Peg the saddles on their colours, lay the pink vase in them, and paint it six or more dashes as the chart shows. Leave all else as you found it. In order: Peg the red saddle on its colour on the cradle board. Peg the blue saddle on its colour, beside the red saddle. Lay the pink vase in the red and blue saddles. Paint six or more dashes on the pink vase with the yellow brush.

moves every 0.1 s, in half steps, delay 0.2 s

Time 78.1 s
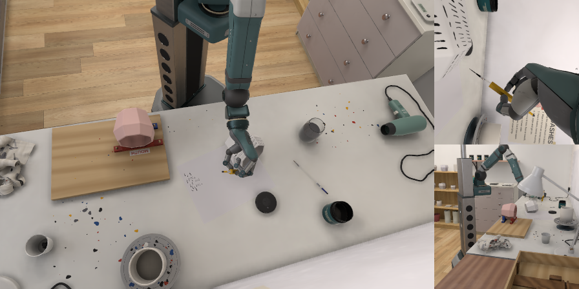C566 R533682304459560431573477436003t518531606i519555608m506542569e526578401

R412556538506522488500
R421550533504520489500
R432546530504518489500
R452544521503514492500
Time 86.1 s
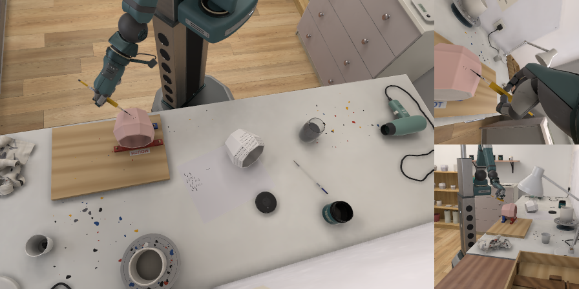C566 R433675358462592494467480408003t518531606i519555608m506542569e494562431

R493516499
R494514501
R497504499500500500500
R502498495
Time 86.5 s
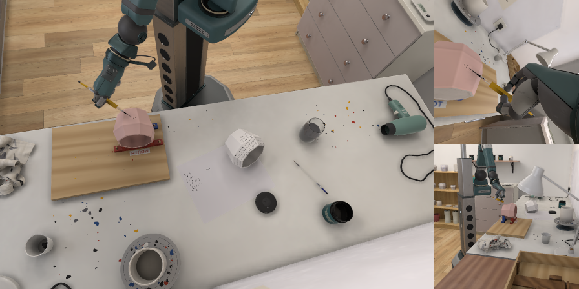C566 R432676357462592494467480408003t518531606i519555608m506542569e493563430

R503498488500498500500
hold
R501498497
R503490501
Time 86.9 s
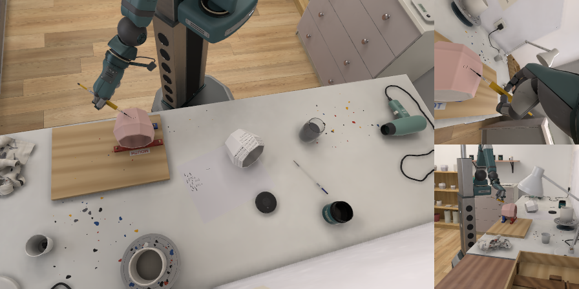C566 R432677356462592494468480407003t518531606i519555608m506542569e493563429

R506482499
R508470498500498500500
R513464494501496502500
R533472480500490504500
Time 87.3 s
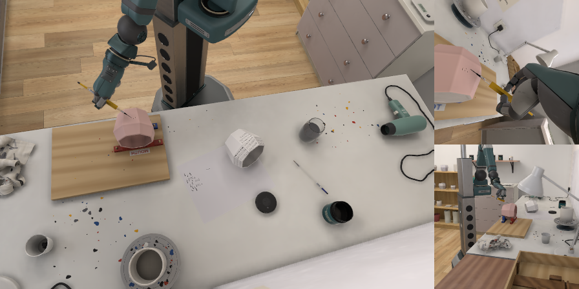C566 R433675356462592493468480407003t518531606i519555608m506542569e494562430

R555486463501482506500
R579498447500474509500
R592502441501470511500
R597502438499468512500
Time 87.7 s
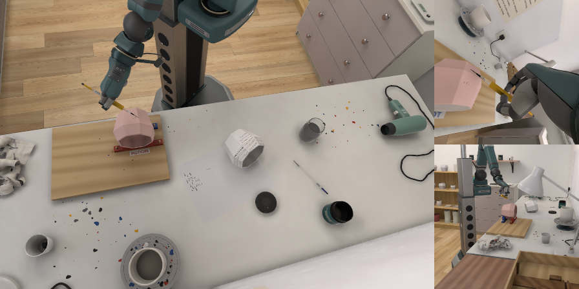C566 R441669351459591490478480405003t518531606i519555608m506542569e498560432

R599502438499468512500
R603502438499468512500
R604502439499468512500
R605502441496468511500
